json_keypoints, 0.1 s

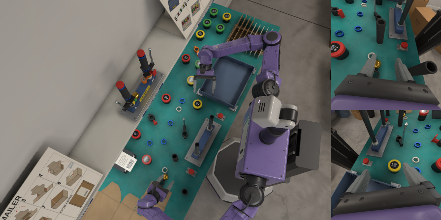R 367 -281 125, -10 76 -64, 99 14 1, 94. L 459 251 81, -26 -72 -64, -94 34 0, 53. Base. Camera 290 348 1556, 17 -31 -94, -97 -24 -10
{"right": {"points": [379.4, -372.4, 202.3, 310.6, -289.6, 124.4, 423.4, -273.1, 125.8]}, "left": {"points": [490.4, 337.9, 157.7, 424.5, 263.6, 81.0, 493.4, 238.7, 80.8]}, "base": [0.0, 0.0, 0.000]}

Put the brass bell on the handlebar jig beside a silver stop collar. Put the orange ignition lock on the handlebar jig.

{"right": {"points": [378.6, -433.0, 206.8, 328.0, -338.1, 128.7, 441.8, -345.4, 129.4]}, "left": {"points": [515.3, 367.0, 149.3, 455.1, 288.8, 71.8, 525.6, 268.8, 71.9]}}
